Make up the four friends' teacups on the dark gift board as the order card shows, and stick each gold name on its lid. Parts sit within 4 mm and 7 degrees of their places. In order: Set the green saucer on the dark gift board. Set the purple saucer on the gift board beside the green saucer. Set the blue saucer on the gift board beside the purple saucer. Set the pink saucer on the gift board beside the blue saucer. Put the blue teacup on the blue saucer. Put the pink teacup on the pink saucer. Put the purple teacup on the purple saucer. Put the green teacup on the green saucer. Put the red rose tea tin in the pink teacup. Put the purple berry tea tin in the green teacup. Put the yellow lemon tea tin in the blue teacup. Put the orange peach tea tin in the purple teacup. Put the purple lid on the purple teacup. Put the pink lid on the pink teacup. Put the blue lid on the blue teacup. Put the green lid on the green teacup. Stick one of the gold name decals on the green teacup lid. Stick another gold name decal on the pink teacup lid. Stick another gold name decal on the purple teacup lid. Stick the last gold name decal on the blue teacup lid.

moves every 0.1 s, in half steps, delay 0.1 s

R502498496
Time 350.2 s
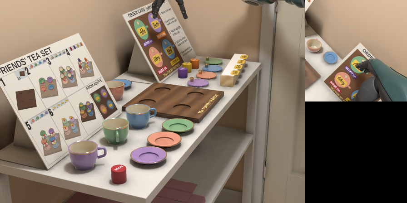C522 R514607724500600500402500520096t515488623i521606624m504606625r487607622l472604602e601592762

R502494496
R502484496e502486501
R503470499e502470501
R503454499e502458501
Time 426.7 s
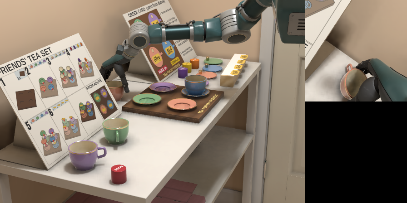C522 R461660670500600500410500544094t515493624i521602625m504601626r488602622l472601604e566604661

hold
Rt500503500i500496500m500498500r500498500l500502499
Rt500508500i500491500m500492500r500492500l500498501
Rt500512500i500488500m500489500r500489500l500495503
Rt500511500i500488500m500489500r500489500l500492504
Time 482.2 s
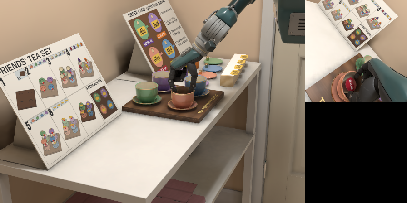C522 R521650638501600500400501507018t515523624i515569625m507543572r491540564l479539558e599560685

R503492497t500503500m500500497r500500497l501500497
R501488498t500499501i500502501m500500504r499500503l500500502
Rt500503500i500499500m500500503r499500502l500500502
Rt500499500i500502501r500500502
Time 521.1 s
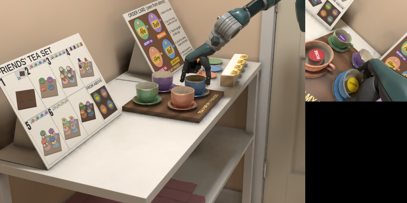C522 R534653668500600500406500533052t515503625i515597626m506543571r490540563l479539557e619575708

Rm500500497r500500497
Rm500500497l500500498
Rr499501498l500501498
Rm500501498
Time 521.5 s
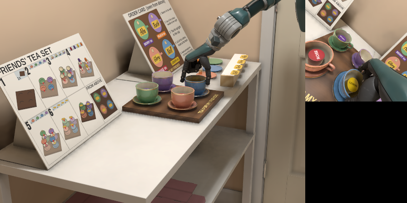C522 R534653668500600500406500533051t515504625i515596627m506544567r490541559l479541554e619575708

hold
Rr500501499
R503500497
hold
R506498496
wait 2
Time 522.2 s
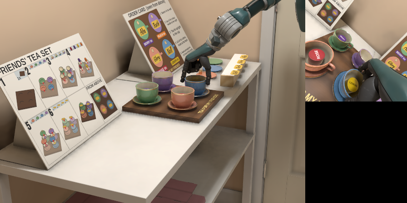C522 R535653667500600500406500533051t515504625i515596627m506544566r490542559l479541553e619575708

Rt500501500i500498500
Ri500499500
R503498499t500499500i500501500
R503496499t500499500i500502499
Rt500499500i500503499
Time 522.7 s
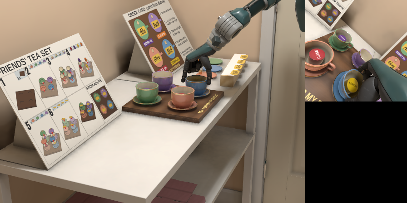C522 R535653667500600500406500533053t515502625i515596627m506544566r490542559l479541553e620575709

R501496498
R501494498i500503499
R501490498i500504499
R501482498
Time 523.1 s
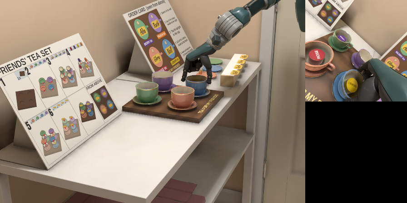C522 R535652668500600500406500533053t515502625i515596627m506544566r490542559l479541553e620574709

R499474497i500503499
R496470498i500499500
R499474497t500499500
R499482497t500493500i500502499m500499504r500500502l500499502
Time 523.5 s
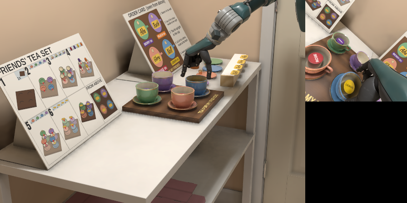C522 R535647668500600500406500533052t515502625i515594627m506544566r490542559l479541553e620572709

R501490498t500492500i500505499m500499505r500500504l500499504
Ri500506498m500500506l500499504
Rm500500504r500500503l501499503
R502498496i500504499r500500502l501499502
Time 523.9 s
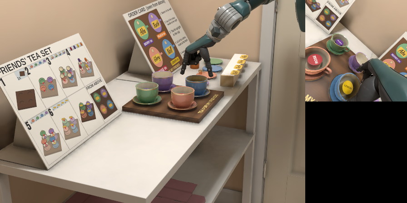C522 R534646668500600500406500533061t515494625i515596627m506544573r490541563l479540558e620572709

Rt500499500i500505499m500500502r500499503l500499502
R502496505t500504500i500499499m500500501
R501492520t500510500i500492500
R502492546500502500500
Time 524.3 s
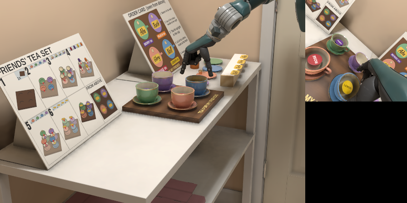C522 R535645669500600500406500533055t515499625i515594627m506543574r490540566l478539560e621570710

R502496572500504500500t500508499i500496498
R504500599500506500500t500509500i500494499
R505502613500506500500t500509500i500491500
R506504617500508500500t500503500i500497500m500500499l501501499
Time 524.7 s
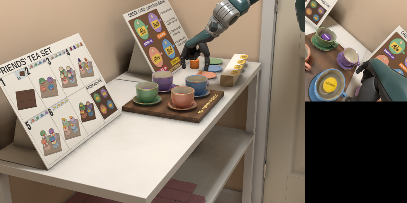C522 R535645688500600499407501536039t515510625i516585626m506543574r490540566l478539560e627562711

R504508616502508501500t500497500m500500499l501500500
R504510616502508501500t500502500i500498500m500500501
R504512616500506500500t500503500i500496500m500501500
R506512617500506500500t500498500i499500500m500500501
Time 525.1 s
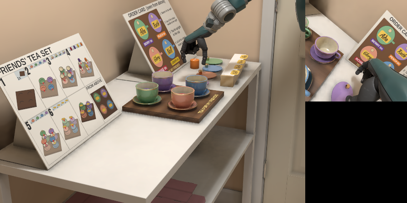C522 R535647711500600499409501541036t515511625i516582626m506544574r490540566l479539560e630558711

R506512617502506501500t500501500i500499500
R506510617502508501500t500503500i500496500m500500499l500500499
R505510614500508500500t500499500i500500499m500500499l500501500
R504510610500508500500t500499500i500499500
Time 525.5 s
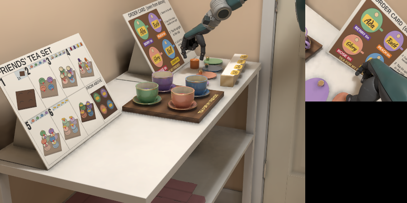C522 R536650736500600499411501545034t515512625i515580625m506544574r490540566l479539559e628559711

R504512599502506501500t500500499i500501500m500500501
R505508578502504501500
R503504551l500499500
R502500522t500501500e485506500
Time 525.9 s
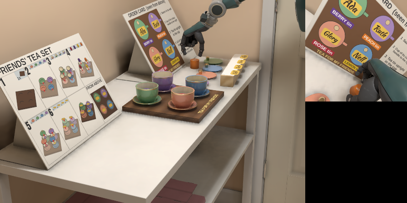C522 R536652754500600499412500548035t515512624i515581626m506544575r490540566l479539560e624564711

R502498505
hold
hold
hold
